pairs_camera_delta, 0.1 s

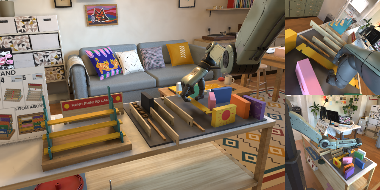R 241 31 1078, 3 94 35, -94 14 -31, 13, tips 22 33 129, 23 77 131, 8 54 76, -13 51 67. Base. Camera 469, -4 -94 -35

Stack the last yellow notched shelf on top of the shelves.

position x=-10 y=-3 z=-5 rotation rx=+0.0 ry=+0.9 rz=+0.4 grip=-13 thumb thumb_x=+1 thumb_y=+11 thumb_z=-5 index index_x=+2 index_y=-12 index_z=-5 middle middle_x=+0 middle_y=+0 middle_z=+0 ring ring_x=+0 ring_y=-1 ring_z=+0 | base forward=+0 left=+0 turn_left=+0.0
